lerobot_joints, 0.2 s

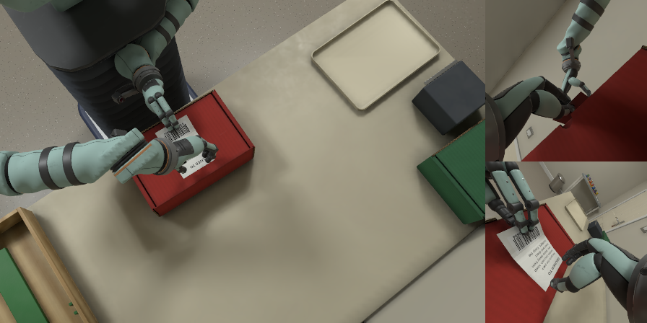R joints 59 36 -50 95 96 -75 -10, 489 -22 110, 14 -2 -99, 6 100 -1, 40, tips 13 13 104, 17 66 105, 3 65 105. L joints 9 11 -62 101 -81 -74 116, 393 -16 98, 95 -6 -31, -31 2 -95, 0, tips 13 -37 104, 17 -45 105, 4 -45 105. Torso joints 277. Base. Camera 747 -100 966, -23 18 -96, 59 80 1
{"right_j1.pos": 58.9, "right_j2.pos": 35.9, "right_j3.pos": -50.3, "right_j4.pos": 94.5, "right_j5.pos": 95.7, "right_j6.pos": -75.5, "right_j7.pos": -9.8, "right_grip.pos": 49, "right_thumb_x.pos": 12.8, "right_thumb_y.pos": 13.1, "right_thumb_z.pos": 104.4, "right_index_x.pos": 17.3, "right_index_y.pos": 65.6, "right_index_z.pos": 105.4, "right_middle_x.pos": 3.4, "right_middle_y.pos": 65.3, "right_middle_z.pos": 105.1, "left_j1.pos": 9.2, "left_j2.pos": 10.8, "left_j3.pos": -62.4, "left_j4.pos": 101.4, "left_j5.pos": -80.8, "left_j6.pos": -73.6, "left_j7.pos": 116.4, "left_grip.pos": 0, "left_thumb_x.pos": 12.8, "left_thumb_y.pos": -36.8, "left_thumb_z.pos": 103.9, "left_index_x.pos": 16.8, "left_index_y.pos": -44.6, "left_index_z.pos": 105.5, "left_middle_x.pos": 3.7, "left_middle_y.pos": -45.3, "left_middle_z.pos": 104.9, "t1.pos": 277.1, "forward.pos": 0.0, "left.pos": 0.0, "turn_left.pos": 0.0}

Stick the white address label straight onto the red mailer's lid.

{"right_j1.pos": 57.5, "right_j2.pos": 35.2, "right_j3.pos": -50.6, "right_j4.pos": 93.7, "right_j5.pos": 94.2, "right_j6.pos": -74.2, "right_j7.pos": -11.4, "right_grip.pos": 49, "right_thumb_x.pos": 12.9, "right_thumb_y.pos": 12.9, "right_thumb_z.pos": 104.4, "right_index_x.pos": 17.5, "right_index_y.pos": 65.5, "right_index_z.pos": 105.8, "right_middle_x.pos": 3.5, "right_middle_y.pos": 65.7, "right_middle_z.pos": 105.1, "left_j1.pos": 9.2, "left_j2.pos": 10.7, "left_j3.pos": -62.3, "left_j4.pos": 101.4, "left_j5.pos": -80.6, "left_j6.pos": -73.5, "left_j7.pos": 116.2, "left_grip.pos": 0, "left_thumb_x.pos": 15.1, "left_thumb_y.pos": -49.2, "left_thumb_z.pos": 98.8, "left_index_x.pos": 16.6, "left_index_y.pos": -33.4, "left_index_z.pos": 100.8, "left_middle_x.pos": 3.9, "left_middle_y.pos": -39.8, "left_middle_z.pos": 102.0, "t1.pos": 277.1, "forward.pos": 0.2, "left.pos": 0.0, "turn_left.pos": 0.0}
